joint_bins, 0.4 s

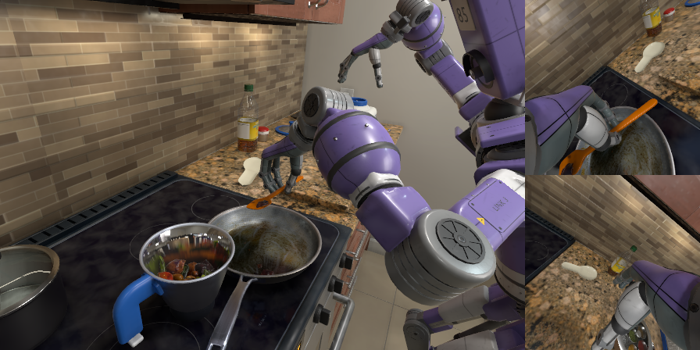R joints 153 43 -77 111 -88 105 -107, 439 -130 1257, 0 0 -100, 99 -10 0, 96, tips 15 -12 123, 21 106 124, 4 106 125, -13 107 122. L joints 90 70 -40 117 77 -84 29, 486 279 1068, -4 -3 -100, -97 22 4, 8, tips 15 -36 124, 21 -60 125, 4 -58 125, -13 -56 121. Torso joints 414. Camera 240 857 1389, 42 -80 -43, -88 -48 4

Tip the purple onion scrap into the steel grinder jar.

129 128 128 127 128 128 128 255 128 128 128 128 128 128 128 128 128 128 128 128 127 145 126 109 146 152 98 0 128 128 128 128 128 128 128 128 128 128 128 128 127
